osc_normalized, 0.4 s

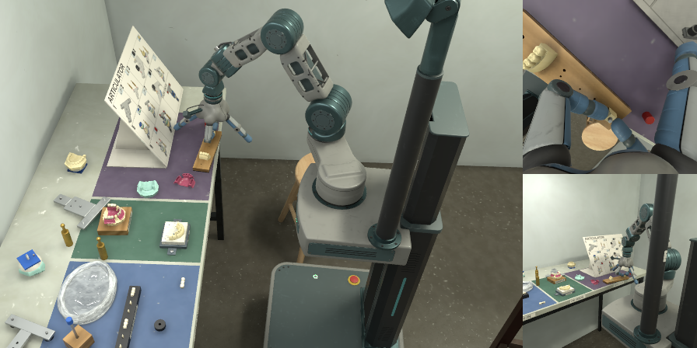R 479 -268 7, 5 -1 -100, -7 -100 0, 13, tips 0 -16 128, 124 0 138, 0 16 127, -124 0 138. Base. Camera 191 1115 1221, 6 -71 -70, -99 -10 2

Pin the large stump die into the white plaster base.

[0.000, 0.000, 0.000, 0.000, 0.000, 0.000, 0.93, 0.000, 0.007, -0.004, -0.007, 0.000, 0.007, 0.000, -0.006, -0.004, 0.000, 0.000, 0.000, 0.000, 0.000, 0.000]
